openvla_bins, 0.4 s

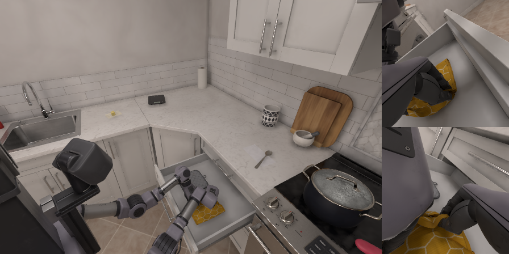R 115 451 1181, -1 69 73, 30 -69 66, 1, tips 15 35 125, 21 51 126, 5 51 126, -11 47 122, -28 49 109. L -3 488 1136, 2 84 54, -58 -43 69, 0, tips 13 -36 125, 21 -50 126, 5 -50 127, -11 -47 122, -28 -48 110. Base. Camera 1052, -3 -84 -53

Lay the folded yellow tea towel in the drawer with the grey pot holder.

128 128 129 130 127 130 0 128 128 128 128 127 128 128 128 128 128 128 128 128 128 128 128 128 129 128 128 128 0 128 128 128 128 128 128 128 128 128 128 128 128 128 128 128 128 128 128
